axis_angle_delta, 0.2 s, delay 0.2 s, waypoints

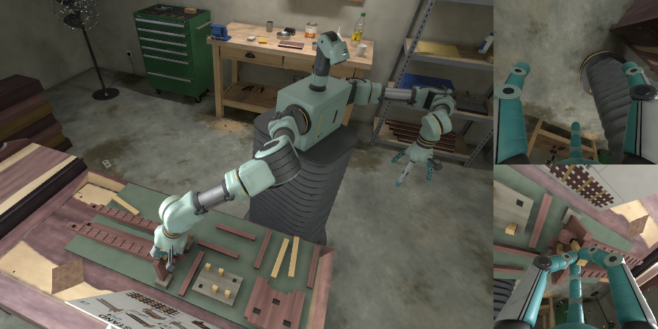R 52 -758 196, -30 -14 -94, -85 -40 33, 4, tips 0 -5 145, 13 6 146, -10 5 146. L 436 121 229, 0 0 -100, 0 -100 0, 142, tips 0 82 147, 71 -41 147, -71 -41 147. Base. Camera 535 -906 969, -52 53 -67, 70 72 3

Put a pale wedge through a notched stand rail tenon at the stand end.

right position: -0.2 -0.1 -0.8; rotation: 0.16 -0.96 0.24 0.1; gripper: 0.0; thumb: 0.0 0.3 -0.1; index: -1.1 -0.4 -0.6; middle: 1.3 -0.3 -0.7
left position: -0.1 0.0 0.0; rotation: -0.70 -0.70 0.13 0.1
base: 0.0 0.0 0.0
